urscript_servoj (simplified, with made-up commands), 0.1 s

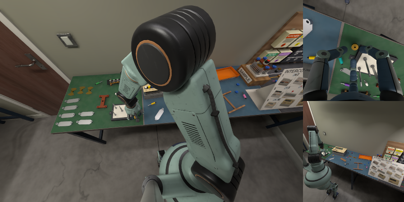R joints -43 32 118 -7 27 -30, 309 292 64, -1 -1 -100, 18 98 -1, 36, tips 0 -26 147, 22 13 147, -22 13 147. Torso joints 318. Base. Head -5 60. Camera 35 204 713, 50 -4 -87, -9 -100 0
servoj([-0.7482, 0.5623, 2.0676, -0.1245, 0.4716, -0.5287])
rq_move(191)
set_thumb([0.000, -0.026, 0.147])
set_index([0.022, 0.013, 0.147])
set_middle([-0.022, 0.013, 0.147])
set_torso([0.318])
set_base([0.000, 0.000, 0.0000])
set_head([-0.0874, 1.0487])

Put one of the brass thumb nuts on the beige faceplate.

servoj([-0.7484, 0.5757, 2.0644, -0.1254, 0.4609, -0.5386])
set_thumb([0.000, -0.026, 0.146])
set_index([0.023, 0.013, 0.147])
set_middle([-0.023, 0.013, 0.147])
set_base([0.000, 0.000, -0.0001])
set_head([-0.0903, 1.0458])
